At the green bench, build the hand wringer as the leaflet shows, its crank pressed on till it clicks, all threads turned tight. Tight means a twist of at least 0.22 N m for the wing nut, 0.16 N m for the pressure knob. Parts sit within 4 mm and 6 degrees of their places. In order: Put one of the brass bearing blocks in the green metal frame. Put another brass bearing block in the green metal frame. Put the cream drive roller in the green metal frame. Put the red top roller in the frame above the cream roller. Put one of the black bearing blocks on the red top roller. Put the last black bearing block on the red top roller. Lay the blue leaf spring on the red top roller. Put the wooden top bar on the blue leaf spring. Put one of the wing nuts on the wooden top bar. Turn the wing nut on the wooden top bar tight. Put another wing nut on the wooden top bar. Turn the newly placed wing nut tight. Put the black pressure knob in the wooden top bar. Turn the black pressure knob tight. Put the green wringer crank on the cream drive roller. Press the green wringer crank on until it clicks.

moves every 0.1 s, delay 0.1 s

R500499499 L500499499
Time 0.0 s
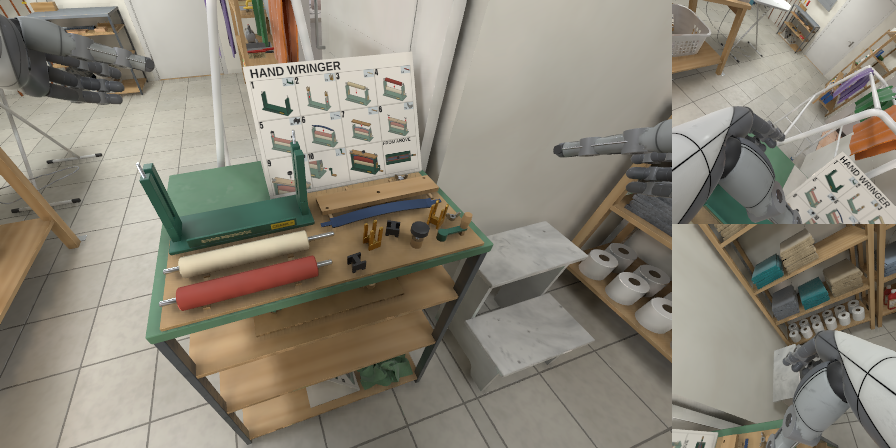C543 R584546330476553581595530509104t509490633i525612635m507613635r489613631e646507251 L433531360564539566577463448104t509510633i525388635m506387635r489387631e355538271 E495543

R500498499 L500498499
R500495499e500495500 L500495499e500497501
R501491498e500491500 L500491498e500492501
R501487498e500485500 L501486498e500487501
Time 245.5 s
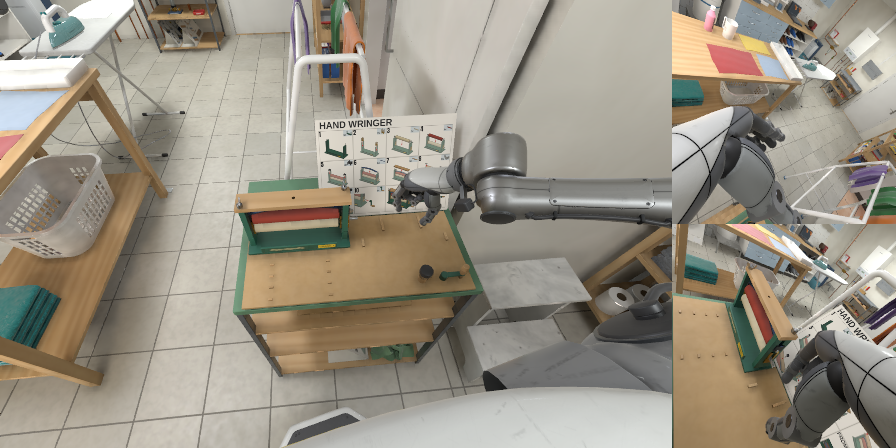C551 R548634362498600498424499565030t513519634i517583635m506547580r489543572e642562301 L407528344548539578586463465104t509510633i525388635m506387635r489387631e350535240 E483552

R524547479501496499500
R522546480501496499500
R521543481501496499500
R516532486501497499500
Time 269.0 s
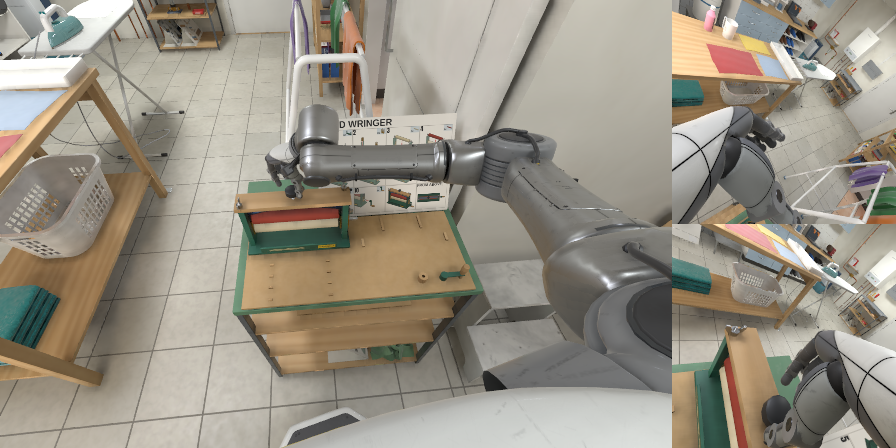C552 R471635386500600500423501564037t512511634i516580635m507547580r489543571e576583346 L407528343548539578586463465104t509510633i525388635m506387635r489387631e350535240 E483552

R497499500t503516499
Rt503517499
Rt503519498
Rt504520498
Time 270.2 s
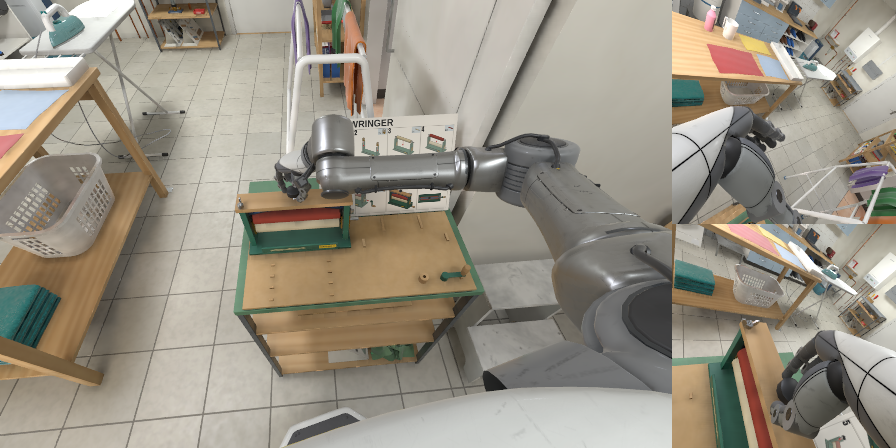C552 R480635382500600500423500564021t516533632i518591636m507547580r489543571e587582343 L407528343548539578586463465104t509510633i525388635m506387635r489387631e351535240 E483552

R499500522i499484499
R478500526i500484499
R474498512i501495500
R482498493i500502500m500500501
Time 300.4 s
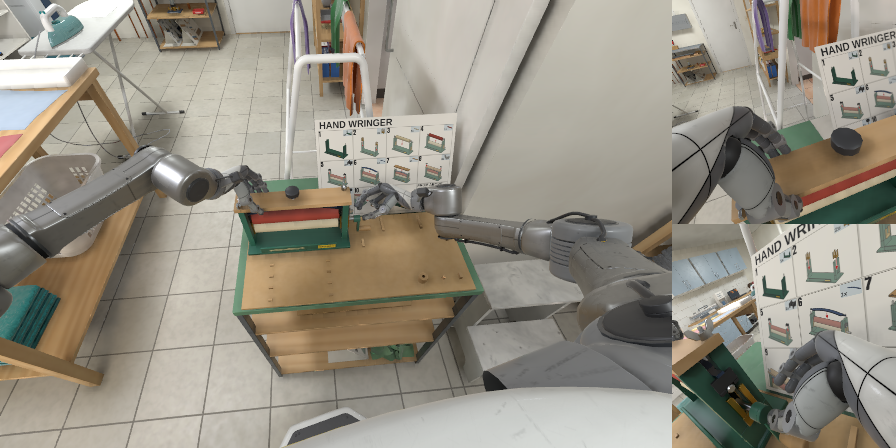C552 R523668395419550470465500594029t515528634i526573635m506573635r489544571e608604318 L455642383542591504509500400050t513483634i525416635m506416635r489416632e382585287 E483552

R492499498 Lt499474494
R492498497 Lt499474494
R490498497 Lt499474494r500504499
R488499496t500502500 Lt499474494
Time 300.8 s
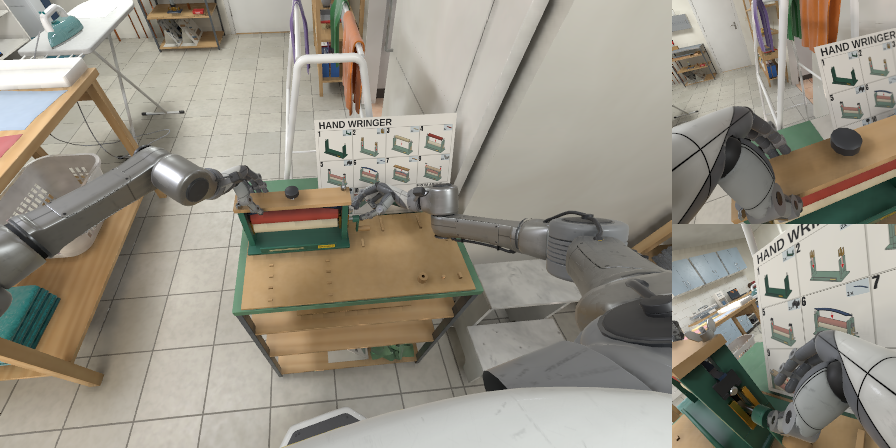C552 R521668395419550470465500594031t515526634i526573635m506573635r489544571e606604319 L455642383542591504509500400050t513483634i525416635m506416636r489416632e382585287 E483552

R488499496 Lt499474494
R487499495t501505500 Lt499474494
Lt499474494
Rt501507500 Lt499474494
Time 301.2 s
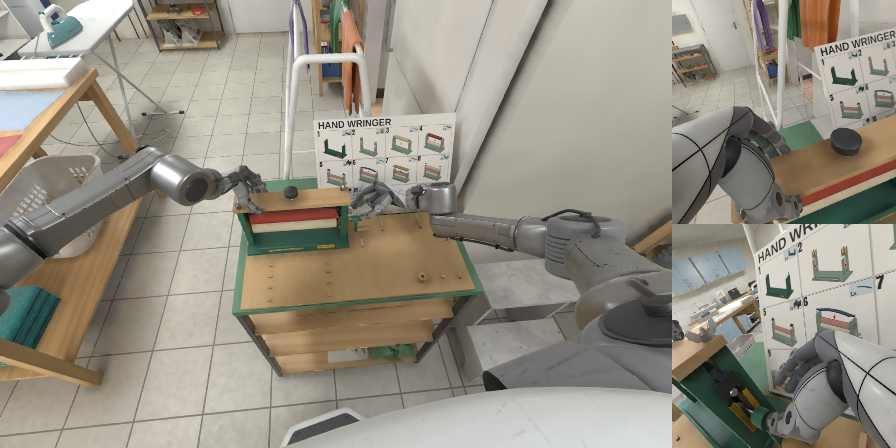C552 R520667396419550469465500594033t514524634i526573635m506573635r489544571e606604319 L454642383542591504509500400050t513483634i525416635m506416636r489416631e381585287 E483552

Lt499474494
Rt501508499 Lt499474495
Rt502509499 Lt499474495
Lt499474494
Rt502510498 Lt499474494
R490500495 Lt499474494m501508498
R493500495t502511498 Lt499474495
R499500496500502500500 Lt499474495
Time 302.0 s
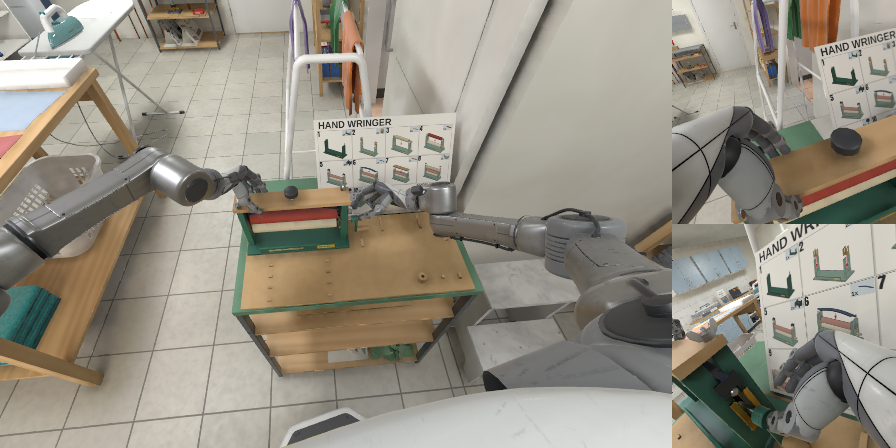C552 R520667395419550469464500593031t515526634i526573635m506573635r489544571e606604319 L454642383542591504509500400050t513483634i525416635m507416635r489416631e381585287 E483552

R506500497501503498500 Lt498474495
R510500497502504495500t502509498 Lt498474495
R511501495503504490500t501504499 Lt498474494
R508501494505505486500t499495501 Lt498474494
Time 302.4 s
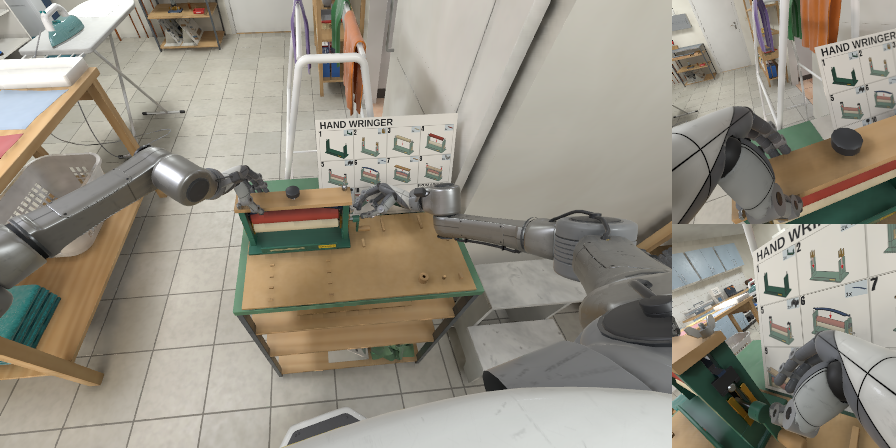C552 R524668395421555472467501594022t516536633i526573635m506573635r489544571e609603318 L456642383542591504509500400050t513483634i525416635m507416635r489416631e382585287 E483552

R504501493506506483500t499493501 Lt498474494
R502501492505506482500t499494501 Lt498474494
R501501492505506481500 Lt498474494
R501502492506506481500 Lt498474495
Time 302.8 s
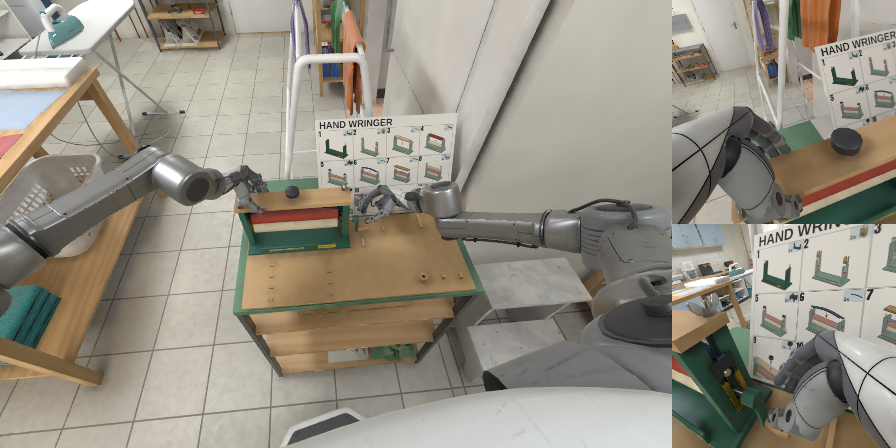C552 R526670393435574482475501597028t515529634i526573635m506573635r489544571e616595318 L455642383542591504509500400050t513483634i525416635m507416635r489416631e382585287 E483552

R501502493506506481500t500499500 Lt498474495
R501502493506505481500 Lt499474495
R501502493505505481500e483464530 Lt499474494i500515497
R500504493505505483500e480471527 Lt499474494
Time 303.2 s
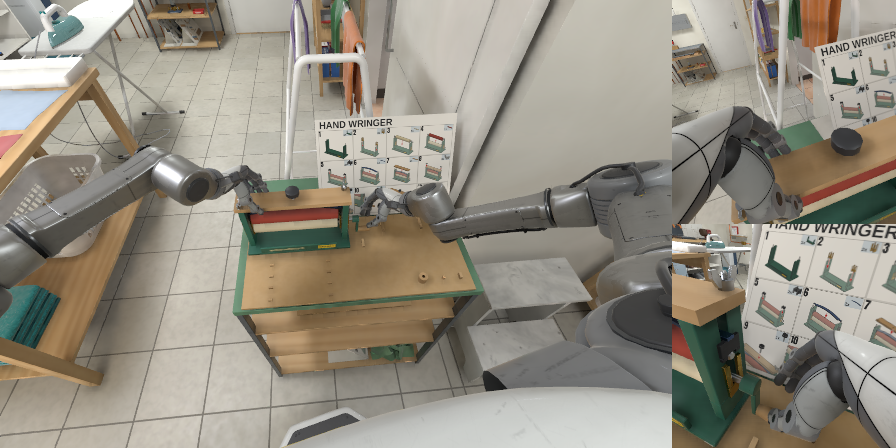C552 R527672391455589494483498599029t515529634i526573635m506573635r489544571e616582326 L455642383542591504509500400050t513483634i525416635m507416635r489416631e382585287 E483552

R499507494504504485500 Lt499474494
R496511495502503489500 Lt499474495
R494514496 Lt499474495
R494513497 Lt499474495
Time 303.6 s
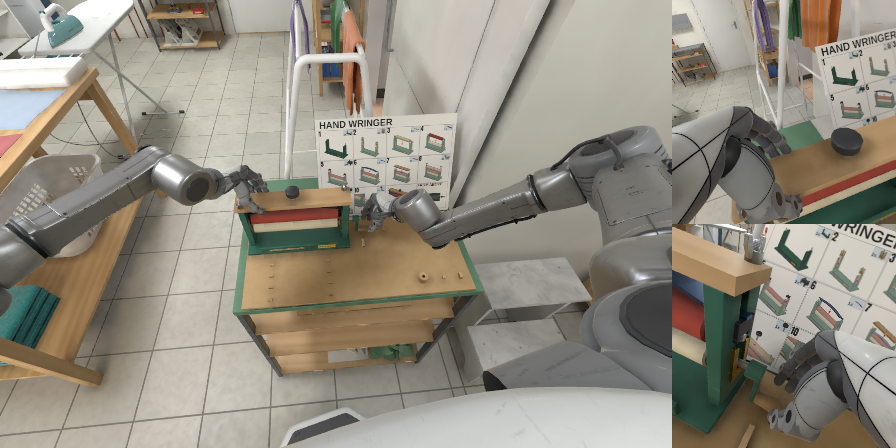C552 R528676390472596501489496599029t515528634i526573635m506573635r489544571e609575334 L455642383542591504509500400050t513483634i526416635m507416635r489416631e383585287 E483552

R495510498500500499500 Lt499474495
R497505498 Lt499474495
R498502498 Lt499474495
Lt499474495
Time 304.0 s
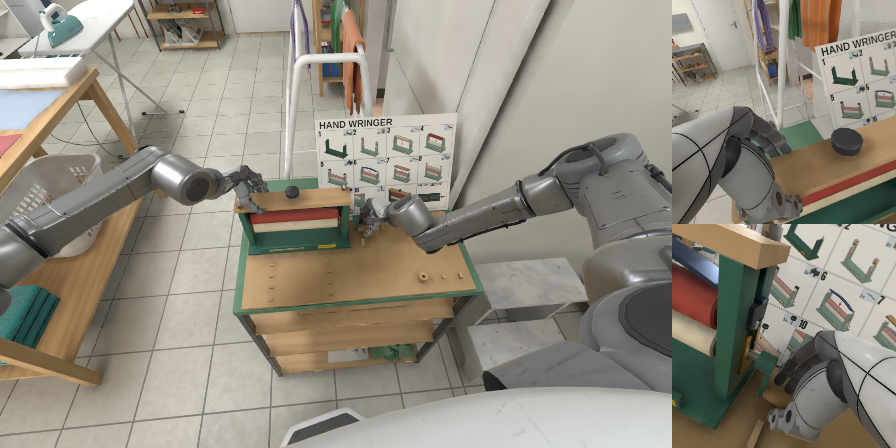C552 R526680389473596500488496599029t515528634i526573635m506573635r489544571e606578334 L455642383542591503509500400050t513483634i526416635m507416635r489416631e382585287 E483552

Lt499474494
Rt500502500i500497500m501498500 Lt499474494
Rt500503500i500496500m501496500 Lt499474494
Ri500495500 Lt499474495
Rt500503500i500495500m500496500 Lt499474495
Ri500495500m500496500 Lt499474495
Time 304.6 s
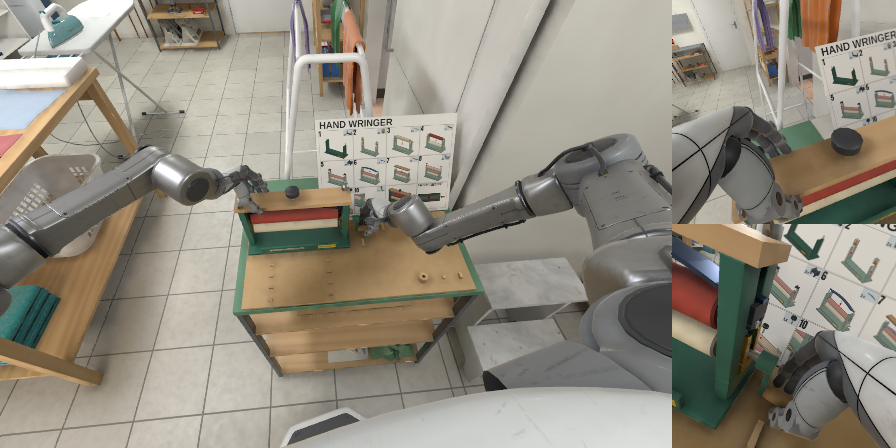C552 R526680389473596500488496599023t515531634i526569635m507570635r489544571e606579334 L455642383542591503509500400050t513483634i526416635m507416635r489416631e382585287 E483552

Rt500502500i500495500m500496500 Lt499474495
Rt500503500i500495500m500496500 Lt499474494
Ri500497500m500496500 Lt499474494
Rt500498500i500500499m500496500 Lt499474494
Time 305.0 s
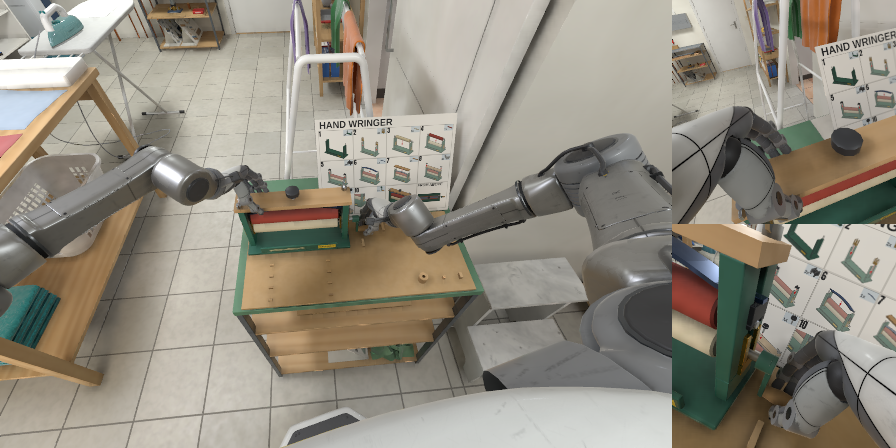C552 R526680389473596500488496599016t516533634i526564636m507565635r489544571e606579334 L455642383542591503509500400050t513483634i526416635m507416635r489416631e382585287 E483552

Ri499500499m500496500 Lt499474495i498515498
Rt500501500i499498500m499500500 Lt499474495
Rt501511498i499494499m499497498r500500499 Lt499474495
Rt502519495i499490497m499494496r500500497 Lt500474494
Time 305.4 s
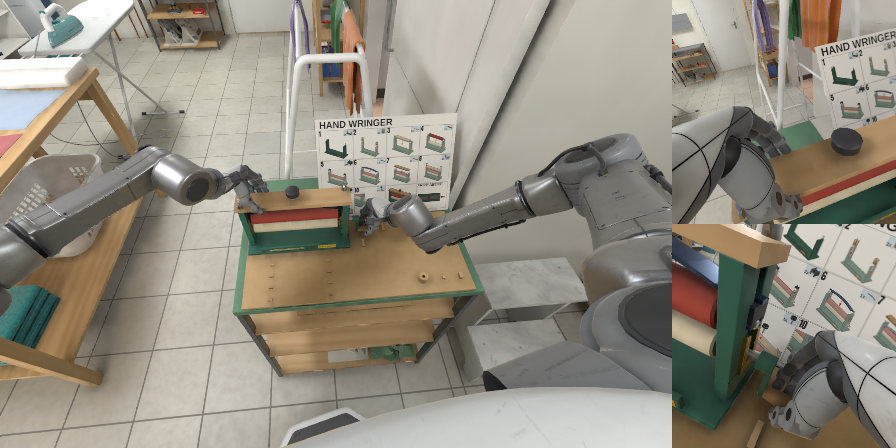C552 R526680389473596501488496599016t515531634i526564635m507562635r489544571e606579334 L455642383542591504509500400050t513483634i525416635m507416635r489416631e382585287 E483552

Rt502518494m500492496 Lt500474494
Rt501518494i498489496r500500497 Lt500474494
Rt501518494m500492497r500500497 Lt500474494
Rt501518495r500500497 Lt500474494m499508498
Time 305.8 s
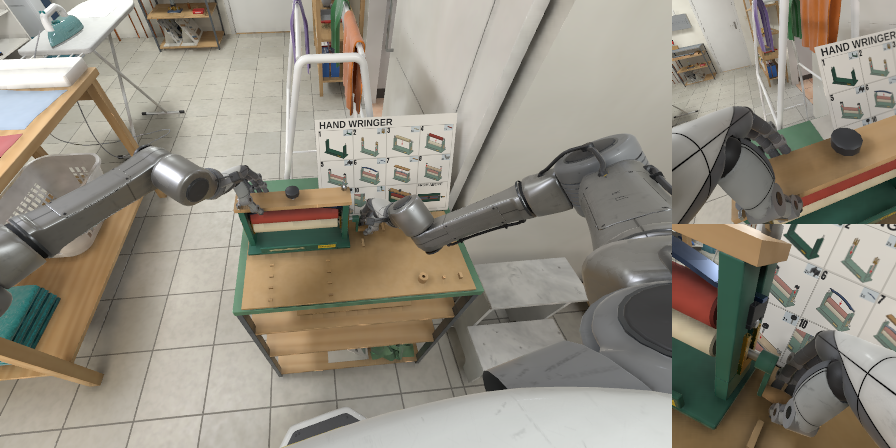C552 R526680389473596500489496599012t516534634i526563636m507562634r489544568e606579334 L455642383542591504509500400050t513483634i525416635m507416635r489416631e382585287 E483552

R500498499t501519494r500500497 Lt500474494
R501498499t501519494i497488496m499492496r500501497 Lt500474495
R503498499t501520494r500501497 Lt500474495
R504499499t502520493m499491496r500501497 Lt499474494
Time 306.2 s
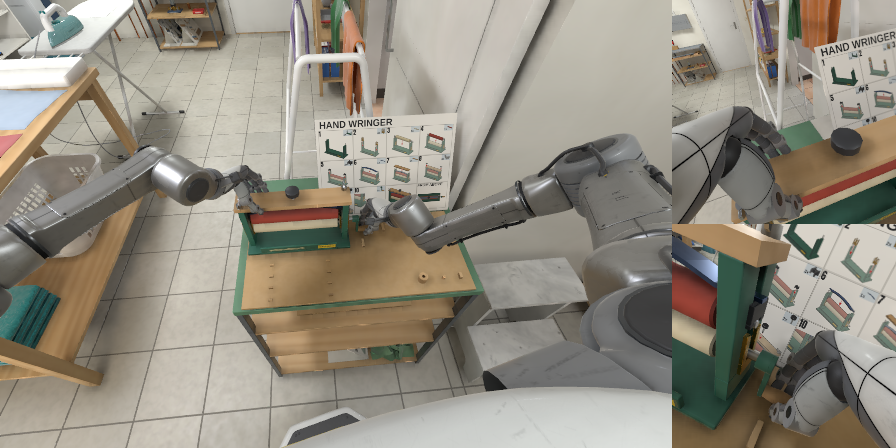C552 R526680389473596500488496599012t516534634i526563636m507562635r489544563e606579334 L455642383542591504509500400050t513483634i525416635m506416635r489416631e382585287 E483552

R505499499t502522493i498487495r500501498 Lt499474494
R505499499t502524491i498485494m499489495 Lt499474494
R505499499t502524491r499502499 Lt499474495
Rt502523491 Lt499474495
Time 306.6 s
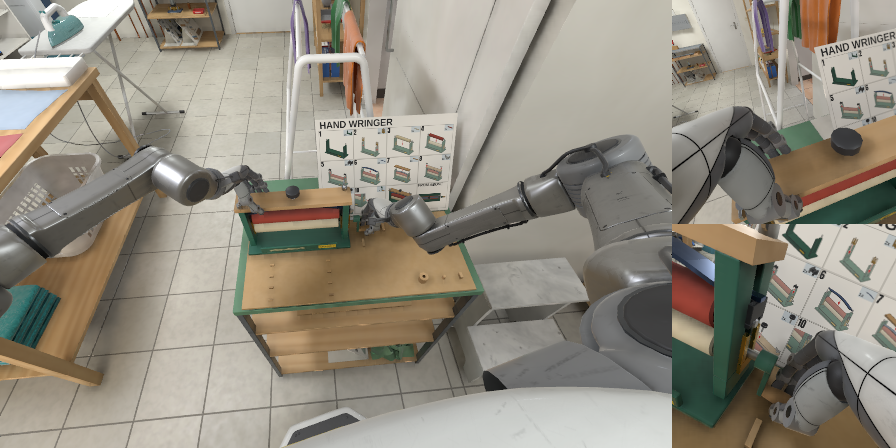C552 R527680389472596500488496599011t516535634i526563636m507561635r489545561e607579334 L456642383542591504509500400050t513483634i525416635m506416635r489416631e383585287 E483552

R504498500t502523491 Lt499474494
Rt501523492m500490495 Lt499474494
Rt501523492i496485494 Lt499474494
Rt501523492 Lt499474495
Rt502523491 Lt499474495
Rt501523491 Lt499474494
R503498499t501512497i498492498m499495498 Lt499487498i500508499m500504499r500502500
R502498499t500500501i501500500m500499500 Lt500499500i500500501m500501500r500500501
R501498499t500499500i500501500m500501500 Lt500501500i500499500m500499500r500499500
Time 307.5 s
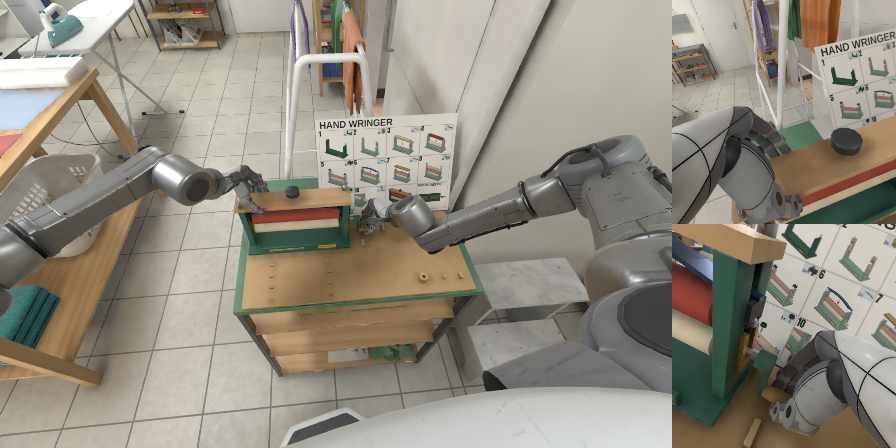C552 R527680389472596500488496599012t516535634i526564636m507562635r488547560e607579334 L455642383542591504509500400051t513483634i525416636m506415635r489415631e383585287 E483552

hold
R500497499t500500499i499500499m500501499 L500496498t500501500i500500499m500499500r500499499
R501493499t500499499i500501499 L498490498i500499500m500499500r500499500
R503486499t499496500i500505500m500505500 L496479497t499505500i500495500m500495500r500495500
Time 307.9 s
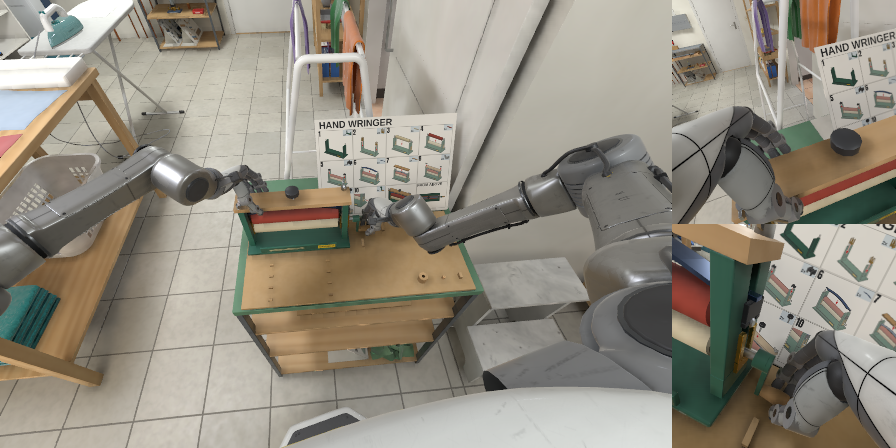C552 R527680389473596500489496599015t516533634i526565636m507563635r488547560e607579334 L455642382542591504509500400055t513485634i525414635m506414636r489414631e382585287 E483552

R505477498t499492500i500510500m500511500r500498505e505481503 L493468494t499507500i500492500m500492500r500492500
R506468498t498491500i500511500m500513500r500499505e508473503 L491460488t499509500i500491500m500491500r500490500
R506460498t499494500i500507499m500508500r501499506e509467503 L492456480r500494500
R506456499t500499500i500503500r501499506e510466501 L492456473
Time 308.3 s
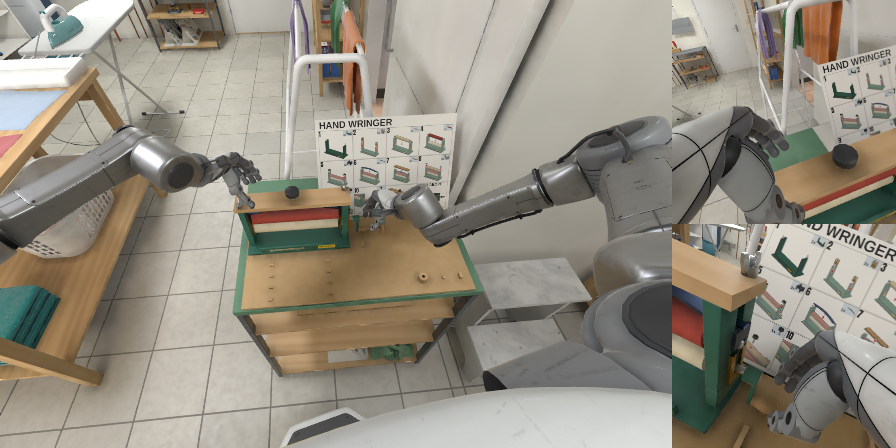C552 R530668389473596501489496599036t514524634i526576635m507576635r489546565e611568334 L452626378542591504509500400073t511494634i525404636m506404636r489404631e376577284 E483552

R505455499500500500500e508464501 L493457469t500501500
R504461499r500498504 L495464472
R503472499r500499502 L496475479
R501484499 L498485488
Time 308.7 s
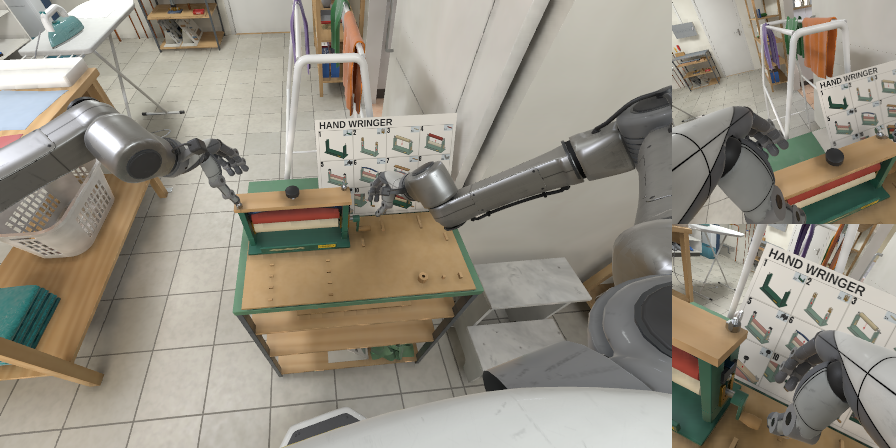C552 R532652390472596501489495599036t514525634i526577636m507576635r489543571e616555334 L450612369542591505509501400075t511495634i525404636m506404636r489404631e368569279 E483552

L499494495
R500498499 L500498498
R500499499
hold
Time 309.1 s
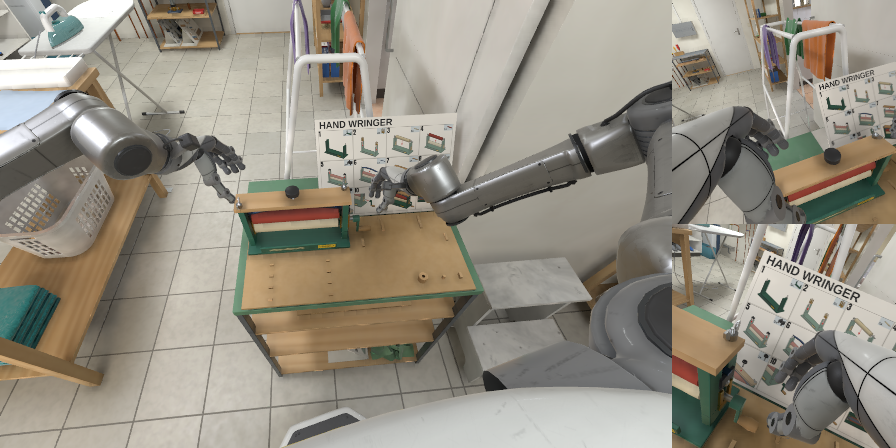C552 R532651389473596501489496599036t514525634i526577636m507576635r489543571e616554333 L450610367542591504509500400075t511495634i525404636m506404636r489404631e368568278 E483552

hold
hold
R499499498
hold
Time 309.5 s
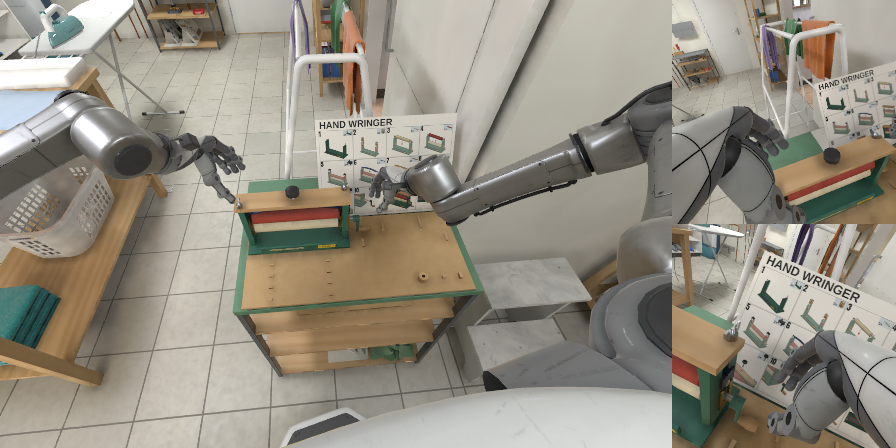C552 R532651389473596501489496599036t514525634i526577636m507576635r489543571e616554333 L450610367542591504509500400075t511495634i525404636m506404636r489404631e368568279 E483552

hold
hold
hold
hold
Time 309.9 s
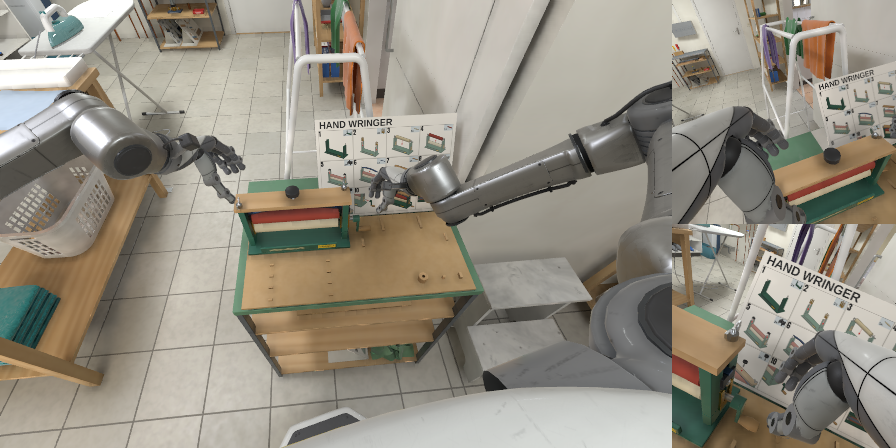C552 R532651389473596501489496599036t514525634i526577636m507576635r489543571e616554333 L450610367542591504509500400075t511495634i525404636m506404636r489404631e368568279 E483552

hold
hold
hold
hold
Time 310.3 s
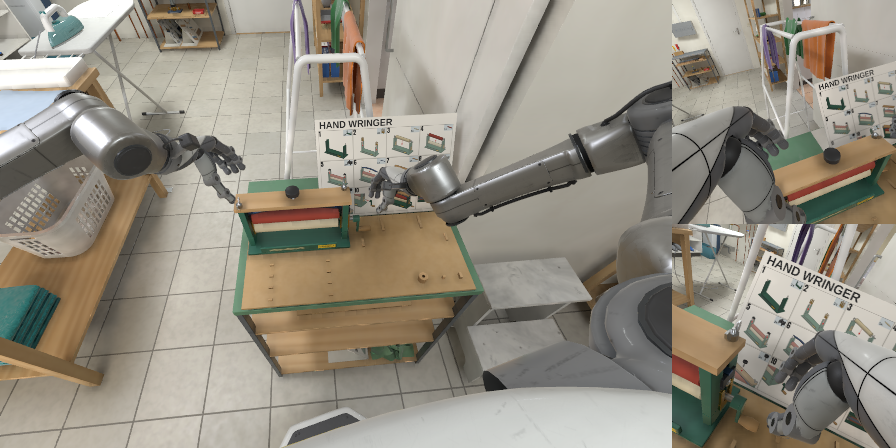C552 R532651389473596501489496599036t514525634i526577636m507576635r489543571e616554333 L450610367542591504509500400075t511495634i525404636m506404636r489404631e368568279 E483552

done
